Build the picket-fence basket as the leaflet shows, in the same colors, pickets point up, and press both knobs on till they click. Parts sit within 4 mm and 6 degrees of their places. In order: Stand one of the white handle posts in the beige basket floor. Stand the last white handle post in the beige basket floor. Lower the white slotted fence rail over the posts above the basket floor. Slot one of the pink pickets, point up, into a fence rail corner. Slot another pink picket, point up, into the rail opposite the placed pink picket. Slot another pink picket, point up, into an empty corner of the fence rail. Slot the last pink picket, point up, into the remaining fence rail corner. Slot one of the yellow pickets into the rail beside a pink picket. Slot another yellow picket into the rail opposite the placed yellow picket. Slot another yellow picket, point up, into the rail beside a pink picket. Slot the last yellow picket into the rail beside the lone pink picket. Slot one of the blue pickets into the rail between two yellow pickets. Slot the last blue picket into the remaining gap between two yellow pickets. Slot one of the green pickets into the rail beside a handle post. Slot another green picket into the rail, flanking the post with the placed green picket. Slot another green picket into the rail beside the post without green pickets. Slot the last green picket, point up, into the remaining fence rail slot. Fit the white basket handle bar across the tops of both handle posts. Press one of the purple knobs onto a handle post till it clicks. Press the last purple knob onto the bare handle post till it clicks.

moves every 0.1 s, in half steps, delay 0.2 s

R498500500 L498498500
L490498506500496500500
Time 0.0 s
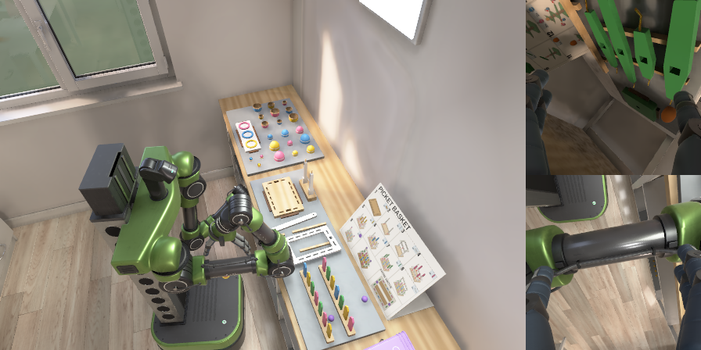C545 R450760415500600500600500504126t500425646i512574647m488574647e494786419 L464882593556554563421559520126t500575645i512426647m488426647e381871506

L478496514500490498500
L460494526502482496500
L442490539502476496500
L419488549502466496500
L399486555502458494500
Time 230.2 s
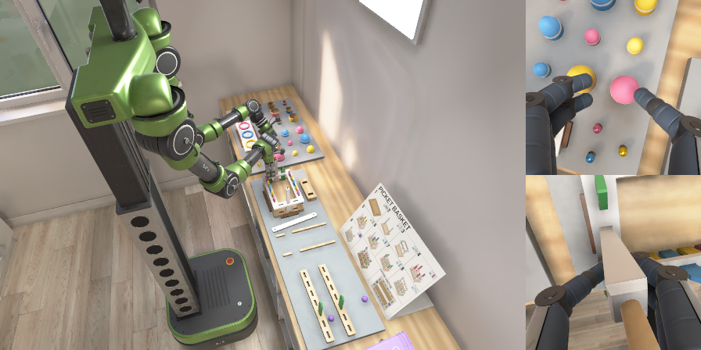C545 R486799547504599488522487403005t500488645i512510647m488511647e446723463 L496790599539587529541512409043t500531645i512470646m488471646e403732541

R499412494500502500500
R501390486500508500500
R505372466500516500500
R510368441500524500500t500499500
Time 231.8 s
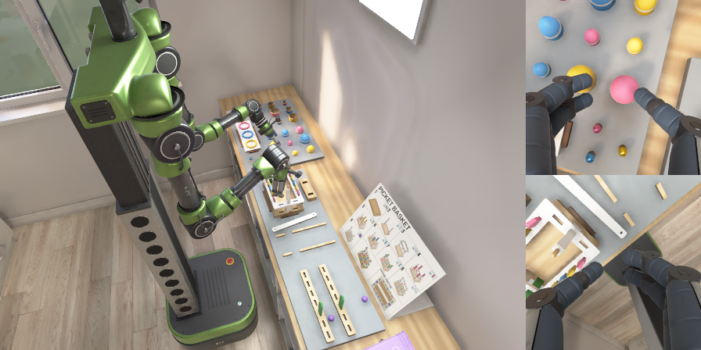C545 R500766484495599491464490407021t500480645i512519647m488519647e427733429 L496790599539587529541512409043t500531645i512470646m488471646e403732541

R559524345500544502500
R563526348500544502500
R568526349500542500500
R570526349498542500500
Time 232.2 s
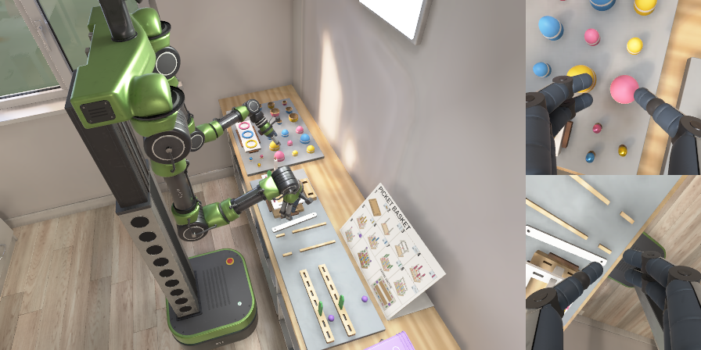C545 R509769458491599493442489419021t500480645i512519647m488519647e422733427 L496790599539587529541512409043t500531645i512470646m488471646e403732541

R574526350498542500500
R578524353500540500500
R582524354500540500500
R585526356500538502500
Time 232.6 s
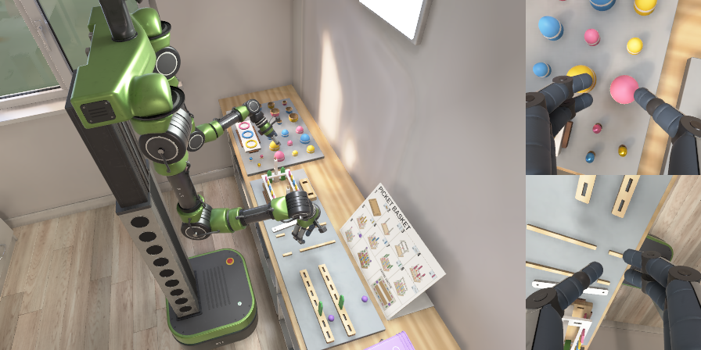C545 R521773434489599496424489436021t500480645i512519647m488519647e427733428 L496790599539587529541512409043t500531645i512470646m488471646e403732541

R585528356498538502500
R587532359498536500500
R584542364500536500500
R577552375500532500500
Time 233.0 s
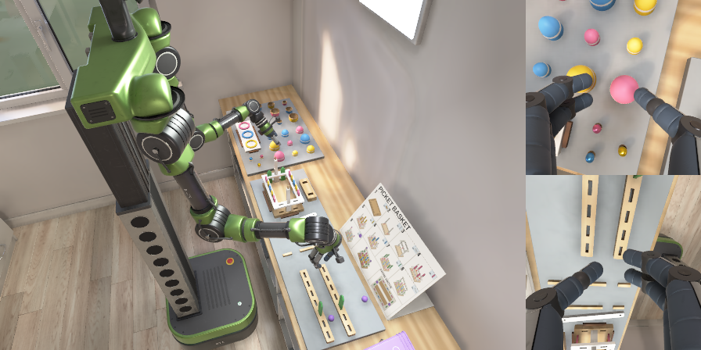C545 R535778410487599499412488454021t500480645i512519647m488519647e441731424 L496790599539587529541512409043t500531645i512470646m488471646e403732541

R559566402500526500500
R541574431498520500500
R520572461
R510558484
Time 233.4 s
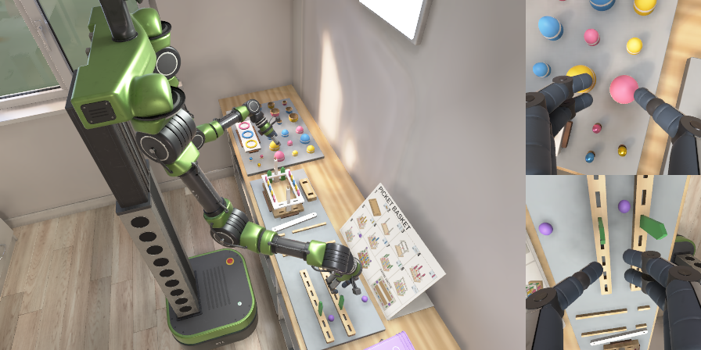C545 R548789389486599502405487471021t500480645i512519647m488519647e458726415 L496790599539587529541513409043t500531645i512470646m488471646e403732541

R501536496498502498500
hold
hold
hold
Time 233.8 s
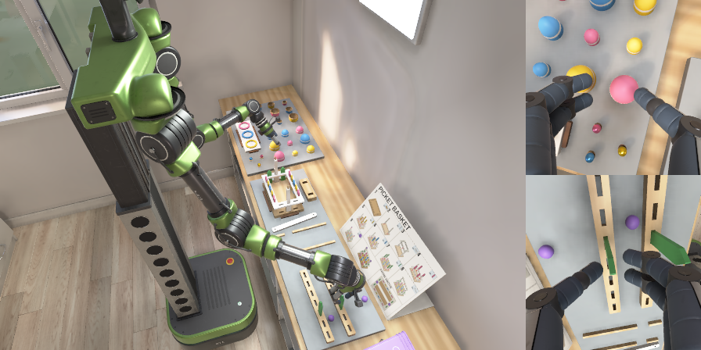C545 R549796387487599502404488474021t500480645i512519647m488519647e460725414 L496790599539587529541513409043t500531645i512470646m488471646e403732540

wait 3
R498498502
hold
hold
R499510504t500505500i500494500m500495500
R499522506
Ri500494500m500495500
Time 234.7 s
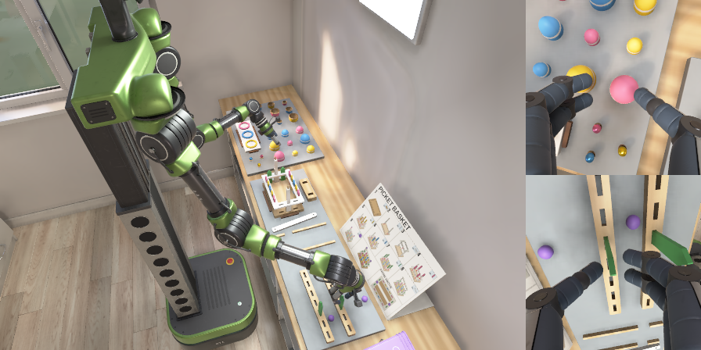C545 R549797388487599502404488474021t500480645i512518647m488519647e460725414 L496790599539587529541513409043t500531645i512470646m488471646e403732541

R498512502t500505500i500494499m500495500
R498502500t500505500i500494499m500495500
Ri500494500m500495500
Rt500505500i500495500m500495500
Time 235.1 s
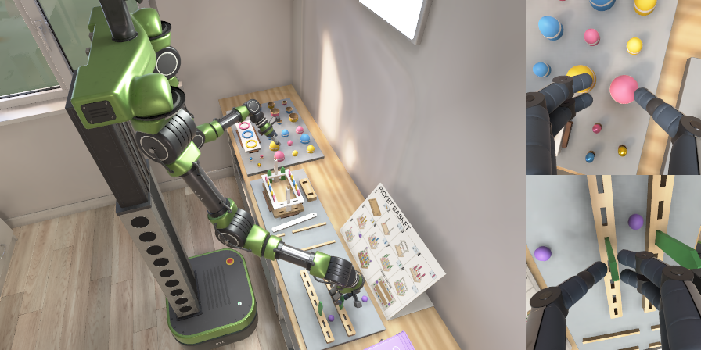C545 R549800388487599502404488474008t500486645i512511647m488513647e460725414 L496790599539587529541513409043t500531645i512470646m488471646e403732541

Rt500499500i500501500m500494500
Rt500502499i500498499m500498499
Rt500506497i500495497m500496497
Rt500511495i500491496m500495496
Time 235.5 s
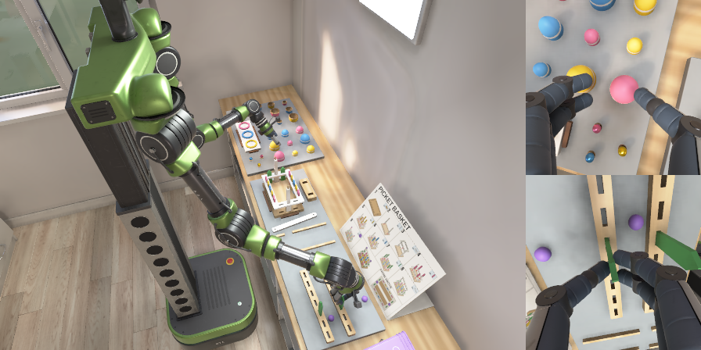C545 R549800388487599502404488474003t500489646i512508647m488509647e460725414 L496790599539587529541513409043t500531645i512470646m488471646e403732541

Rt500511495i500491496m500493497
R498484502
R498460502m500492497
R498428502
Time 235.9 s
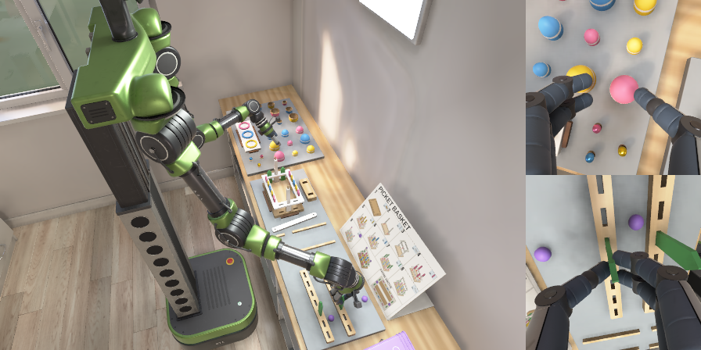C545 R549800388487599502404488474001t500490645i512508646m488509646e460725414 L496790599539587529541513409043t500531645i512470646m488471646e403732541

R497396504
R495372515500492500500
R491356535500480500500
R482360566500466500500
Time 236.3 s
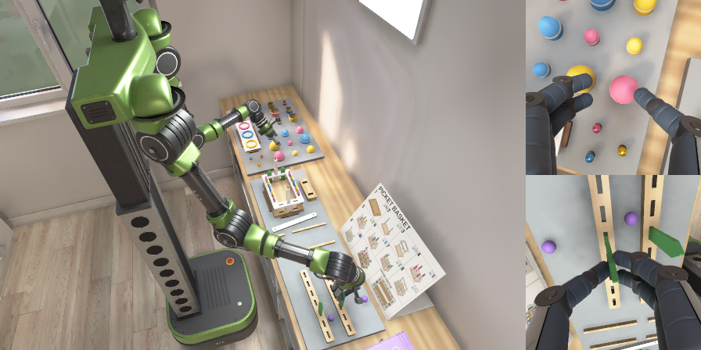C545 R549788388488599502404488474001t500490645i512507646m488509646e458726415 L496790599539587529541513409043t500531645i512470646m488471646e403732541

R475376599500456500500
R467406628502448502500
R463440650502444502500
R458470663502440502500
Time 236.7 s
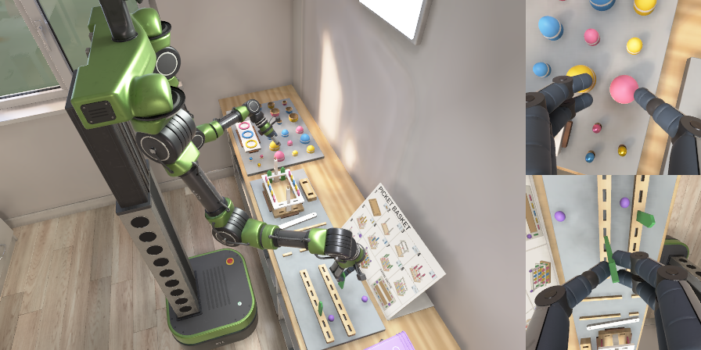C545 R546765400488599499411489456001t500490645i512507646m488509646e456727419 L496790599539587529541513409043t500531645i512470646m488471646e403732541

R457492669502438502500
R456504671502436502500
R455510668502436500500
R455514668502436500500
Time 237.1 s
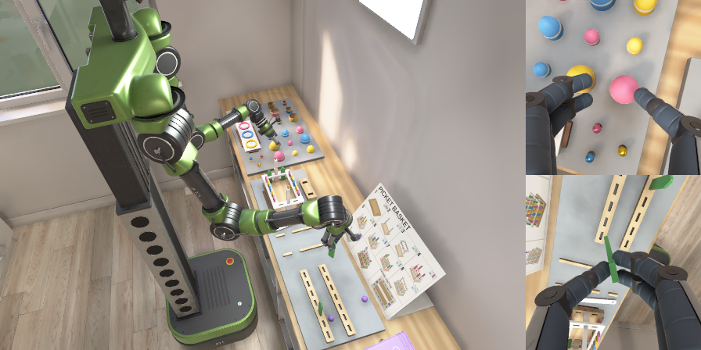C545 R540760426488599494431488429001t500490645i512507646m488509646e452729426 L496790599539587529541513409043t500531645i512470646m488471646e403732541

R453514668502436500500
R451516667502436500500
R447518665502436500500
R443518664502438500500
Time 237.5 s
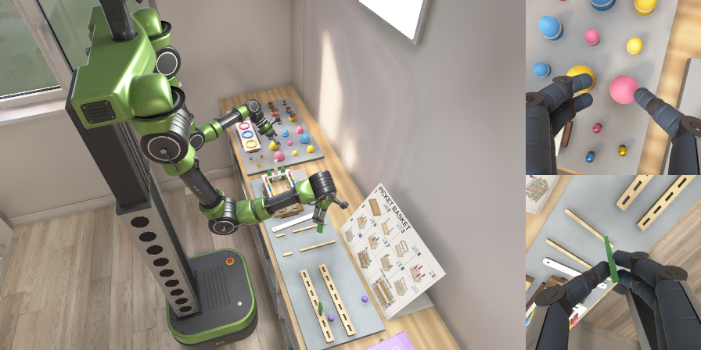C545 R533762454491599490461487409001t500490645i512507646m488509646e449730432 L496790599539587529541513409043t500531645i512470646m488471646e403732541

R441514663502440502500
R442514661502444502500
R441518655502448500500
R447536634502454500500
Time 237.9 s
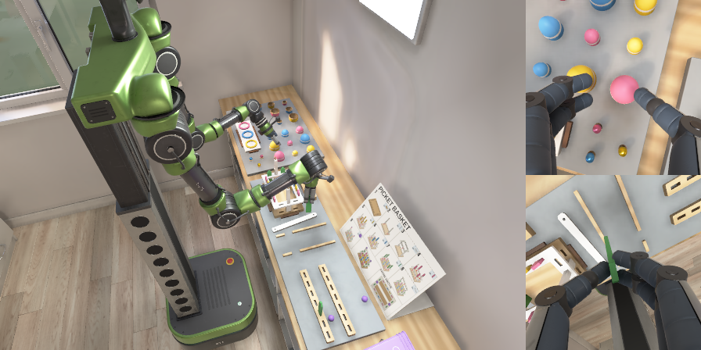C545 R524765482494599487496487401001t500490645i512507646m488509646e450729439 L496790599539587529541513409043t500531645i512470646m488471646e403732541

R459560600502462500500
R473574560502474500500
R484572525
R492550507
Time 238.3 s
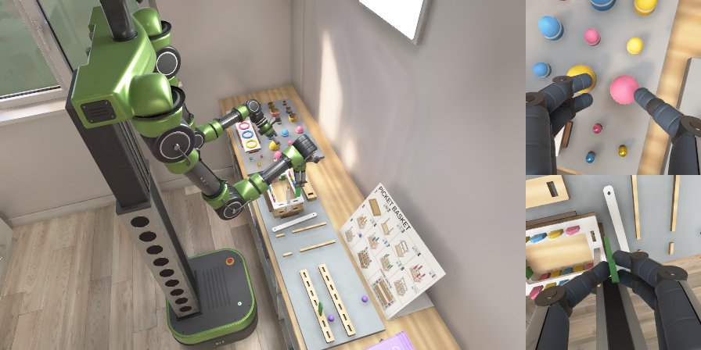C545 R516771503498599486522487403001t500490645i512507646m488509646e451727446 L496790599539587529541512409043t500531645i512470646m488471646e403732541

R496528497
R498510498
hold
hold
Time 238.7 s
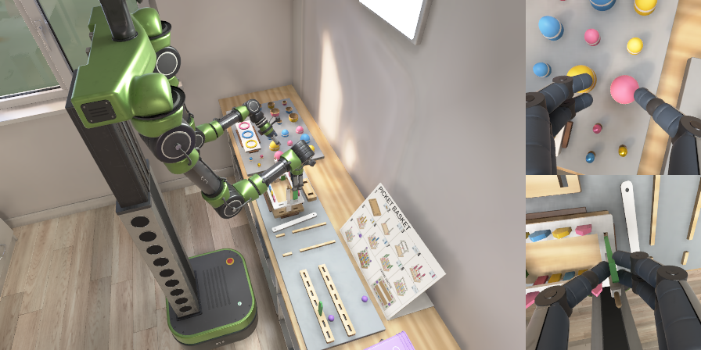C545 R515780505498599487526488404001t500490645i512507646m488509646e450728446 L496790599539587529541512409043t500531645i512470646m488471646e403732541

hold
hold
hold
R499498496
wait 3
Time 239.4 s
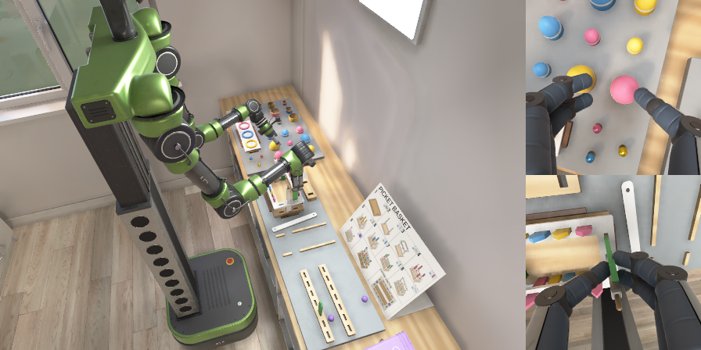C545 R515780505498599487525488404001t500490645i512507646m488509646e450728445 L496790599539587529541512409043t500531645i512470646m488471646e403732541

R500500498500506498500
R500500498501512496500
R500504498501512494500
R498506500501508496500
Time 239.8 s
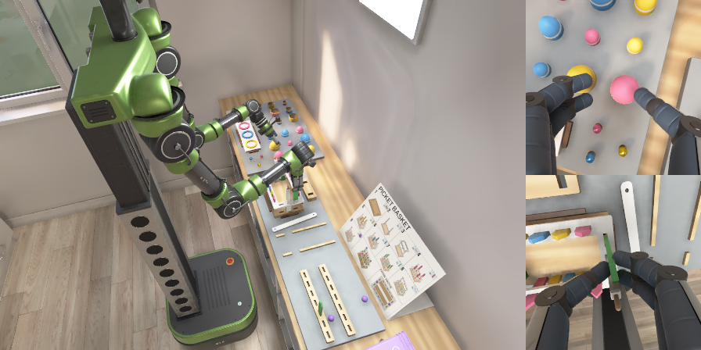C545 R515780505499599487523488403001t500490645i512507646m488509646e450728445 L496790599539587529541512409043t500531645i512470646m488471646e403732541

R498510500
R500512500
R500516498
R498524498
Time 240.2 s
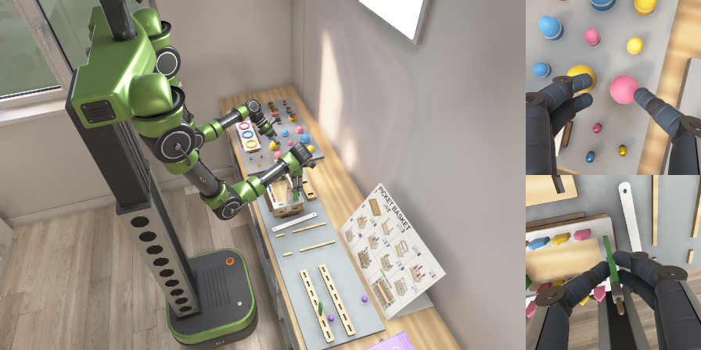C545 R515782505500599487519488403001t500490645i512507646m488509646e449728445 L496790599539587529541512409043t500531645i512470646m488471646e403732541

R498538498
R498552498
R498554498
R498550500
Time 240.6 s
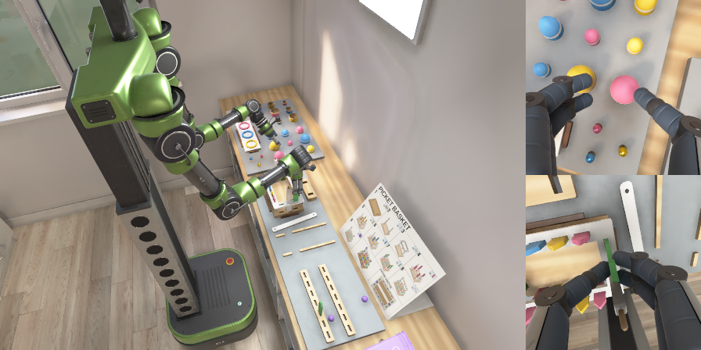C545 R515786505500599487519487403001t500490645i512507646m488509646e449728445 L496790599539587529541512409043t500531645i512470646m488471646e403732541

R498540500
R498532500
R498526498
R498522498
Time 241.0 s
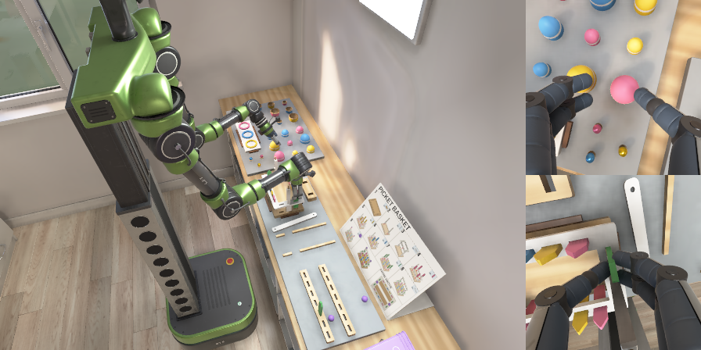C545 R515795505500599487519487403001t500490645i512507646m488509646e449728445 L496790599539587529541512409043t500531645i512470646m488471646e403732541

R498516498
hold
hold
hold
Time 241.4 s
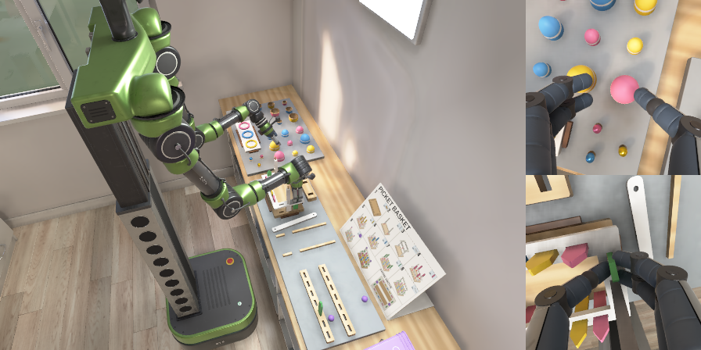C545 R515798505500599487519488403001t500490645i512507646m488509646e449728445 L496790599539587529541512409043t500531645i512470646m488471646e403732541

Rt500507498i500494498m500493498
R498500498t500502499i500498499m500498499
R498502498t500499500i500501500m500501500
R498498498t500498500i500502500m500502500
R498476498t500497500i500503500m500503500
R498448498t500496500i500504500m500504500
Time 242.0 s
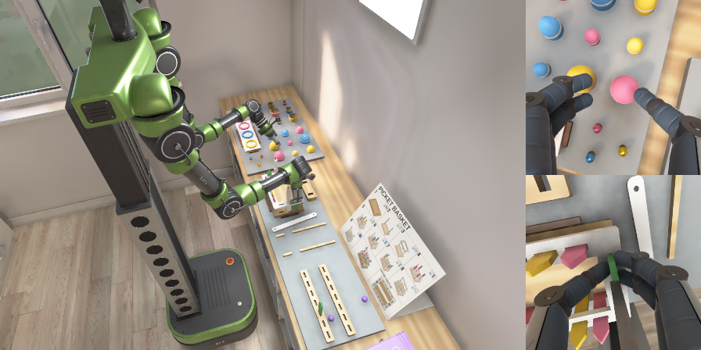C545 R515799505500599487519488403004t500488645i512509647m488510647e449728445 L496790599539587529541512409043t500531645i512470646m488471646e403732541

R498414498500504500500t500492500i500509500m500508500
R501390496500510498500t500494500
R506368489498520498500
R513360476497530495500i500503500
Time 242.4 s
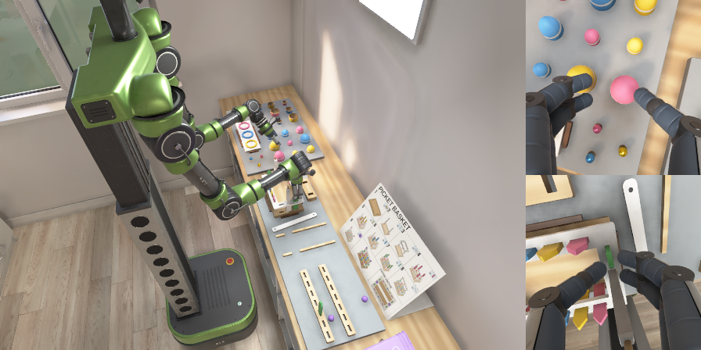C545 R515790505500599487518488402015t500483645i512514646m488515647e448728444 L496790599539587529541512409043t500531645i512470646m488471646e403732541

R528380443495538495500
R542412409495544495500m500501500
R547458375495546495500
R543492354495548493500
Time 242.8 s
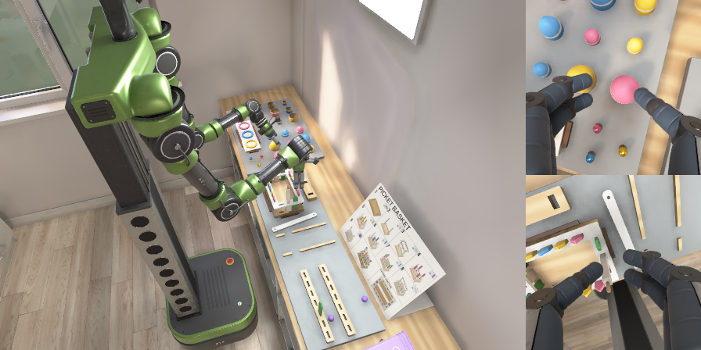C545 R518768500500599486501486401021t500480645i512519646m488518647e448729443 L496790599539587529541512409043t500531645i512470646m488471646e403732541

R535514344493550492500
R527524340494552491500
R523526341494552491500
R519528341494552491500
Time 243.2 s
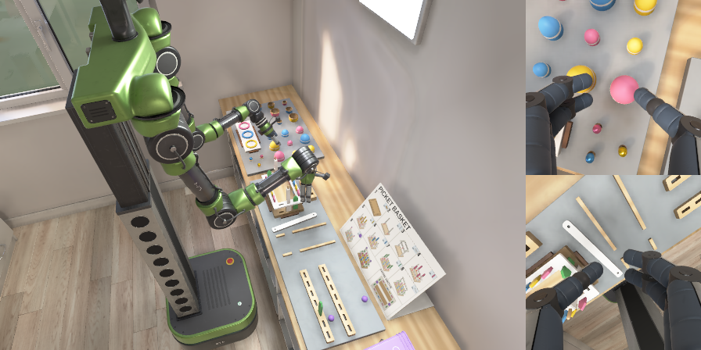C545 R526767473499599483469484406021t500480645i512519646m488519647e443731435 L496790599539587529541512409043t500531645i512470646m488471646e403732541

R515528340493552492500
R511528339493552492500
R507526338494552491500
R503526337494552491500
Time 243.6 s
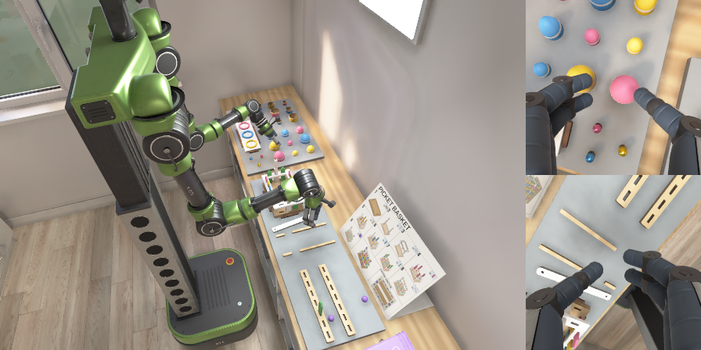C545 R529772446498598481441484421021t500480645i512519646m488519647e437732430 L496790599539587529541512409043t500531645i512470646m488471646e403732541

R501524339494552491500
R499526338493550492500
R499528340493548492500
R499534340493548492500
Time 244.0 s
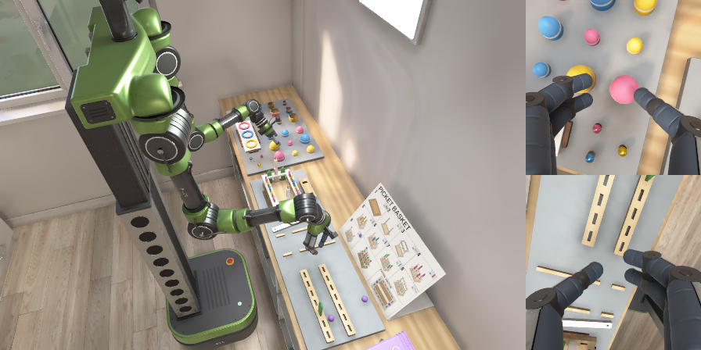C545 R530776419497598480420485442021t500480645i512519646m488519647e433732427 L496790599539587529541512409043t500531645i512470646m488471646e403732541

R499542347493544492500
R499552357493540492500
R499566389495532495500
R498574424495524497500
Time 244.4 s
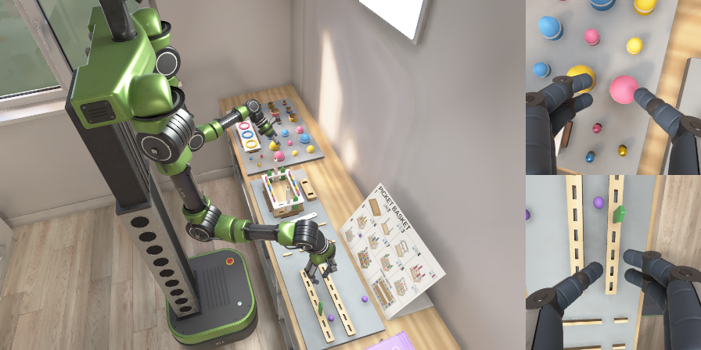C545 R530782393495597478407487466021t500480645i512519646m488519647e434732425 L496790599539587529541512409043t500531645i512470646m488471646e403732541

R498572461496514497500
R499558484
R499536496
hold
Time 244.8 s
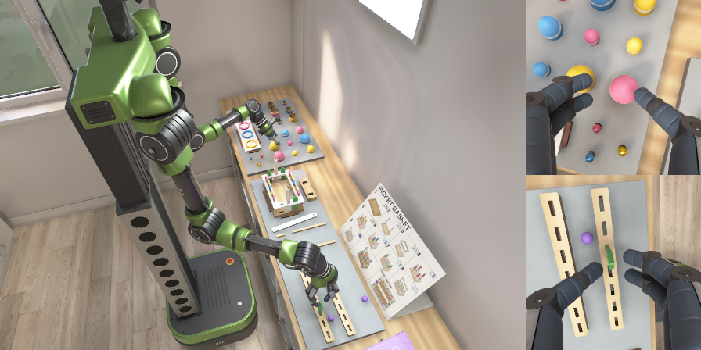C545 R530794383494597477404488477021t500480645i512519646m488519647e436732424 L496790599539587529541513409043t500531645i512470646m488471646e403732541

hold
hold
hold
hold
hold
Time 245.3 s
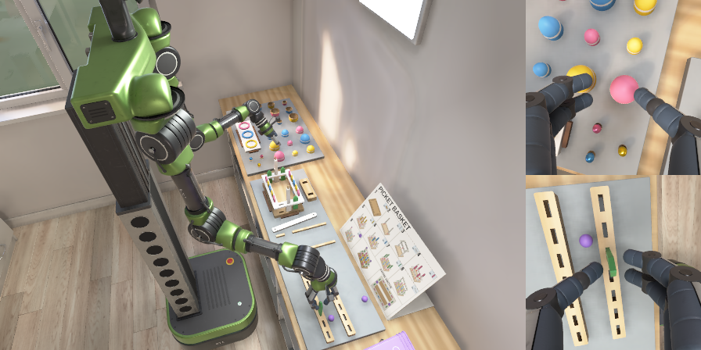C545 R530796383494597477403488477021t500480645i512519646m488519647e436732424 L496790599539587529541513409043t500531645i512470646m488471646e403732541

R498498502
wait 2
R500510500t500504500i500495500m500495500
R500520500
R498520500i500495500m500495500
Rt500504500i500495500m500495500
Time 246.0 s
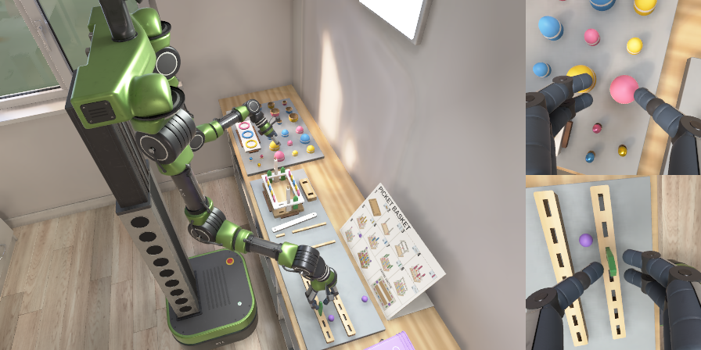C545 R530797383494597477403488477018t500482645i512517647m488517647e436732424 L496790599539587529541513409043t500531645i512470646m488471646e403732541

Rt500504500i500495500m500495500
Rt500504500i500495500m500495500
Rt500504500i500495500m500495500
Rt500504500i500495500m500495500
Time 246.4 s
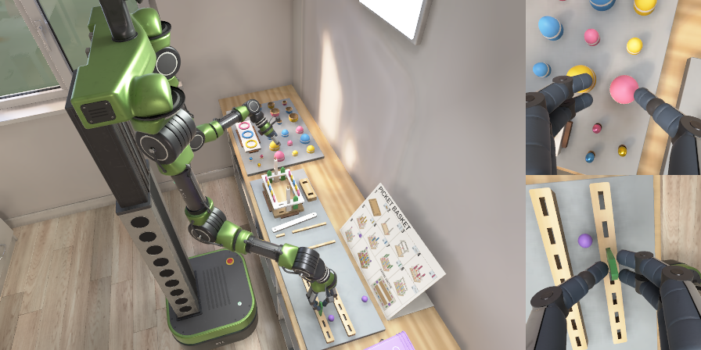C545 R530799383494597477403488477008t500487645i512511647m488511647e436732424 L496790599539587529541513409043t500531645i512470646m488471646e403732541

Rt500499500i500495500m500494500
Rt500503499i500497499m500497499
Rt500507497i500495497m500495497
Rt500512495i500494496m500494496
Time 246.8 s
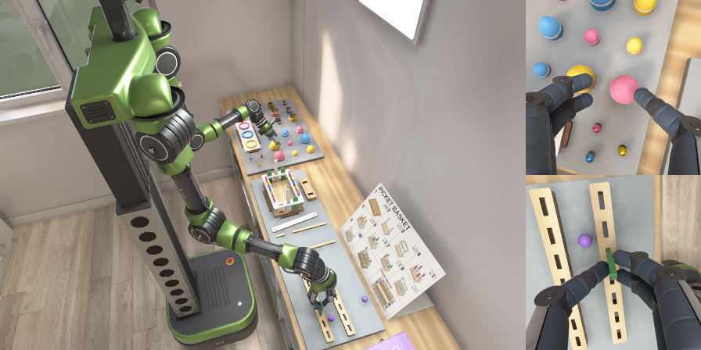C545 R529799383494597477403488477003t500487646i512507647m488508648e436732424 L496790599539587529541513409043t500531645i512470646m488471646e403732541

R500486500
R500462500i500492497m500492497
R500428502
R497396504m500491496
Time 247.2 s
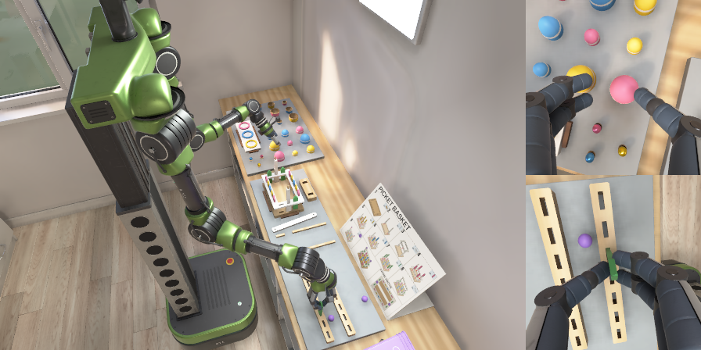C545 R530798383494597477403488477001t500490645i512508646m488508647e436732424 L496790599539587529541513409043t500531645i512470646m488471646e403732541

R493372515500494500500
R487356534500482500500
R476360565500468500500
R466378595500456502500
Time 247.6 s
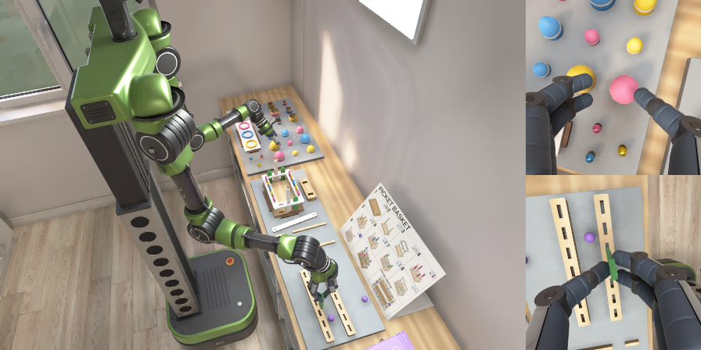C545 R529781384495597476404489475001t500489645i512507647m488508646e435732424 L496790599539587529541513409043t500531645i512470646m488471646e403732541

R454410623500448502500
R447442644500444502500
R444472658502440502500
R444492662502438502500
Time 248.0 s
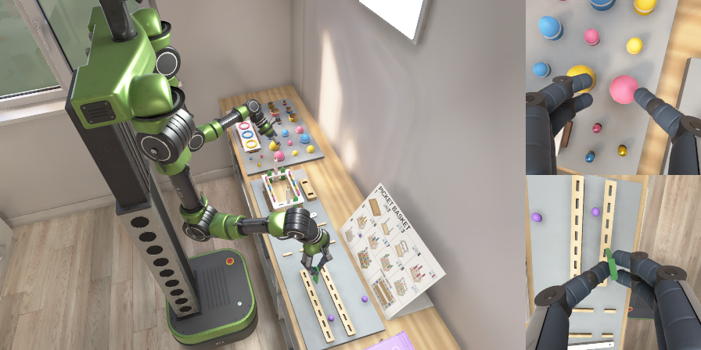C545 R524762400501597475413488452001t500489645i512507647m488508646e430733426 L496790599539587529541513409043t500531645i512470646m488471646e403732541

R443506664502436500500
R444512662502436500500
R445516664502436500500
R449516665502434502500
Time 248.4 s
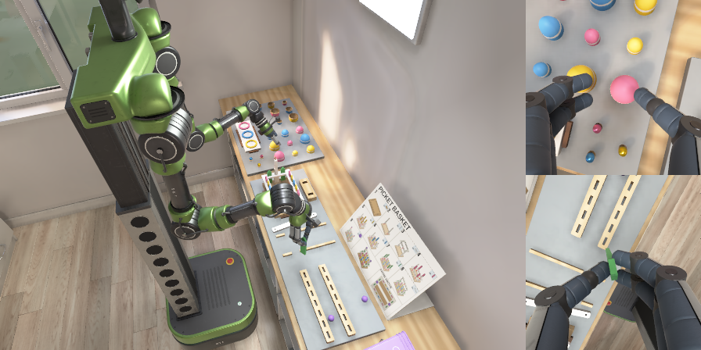C545 R514760431510597477439488422001t500489645i512507647m488508646e416732428 L496790599539587529541513409043t500531645i512470646m488471646e403732541

R453518666502436502500
R457518665504436503500
R461518668504438501500
R463516668504438501500
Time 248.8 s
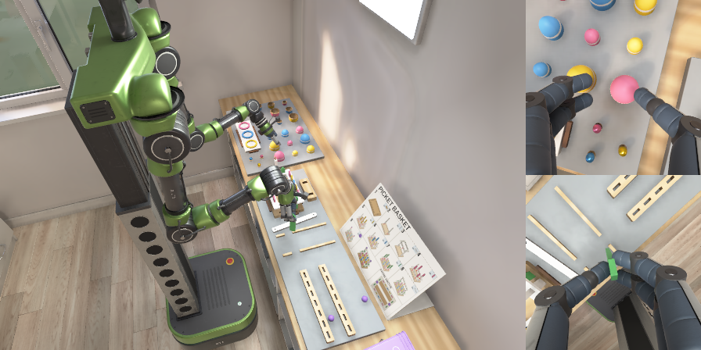C545 R508762455516597481467487407001t500489645i512507647m488508646e414732425 L496790599539587529541513409043t500531645i512470646m488471646e403732541

R465516666502442500500
R468520663502446500500
R471536641502452500500
R476560607502462500500
